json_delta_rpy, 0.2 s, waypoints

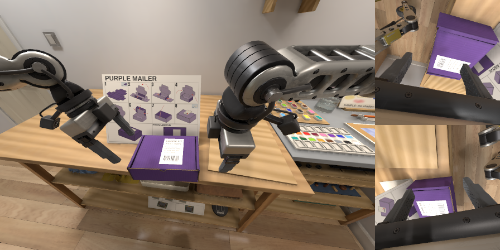R 329 -128 175, 26 -4 -97, -95 16 -26, 90. L 388 130 170, -7 -41 -91, 99 -16 0, 89. Base. Head -8 38. Camera 125 -12 425, 78 -11 -62, -14 -99 0

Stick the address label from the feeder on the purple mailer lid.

{"done": true}
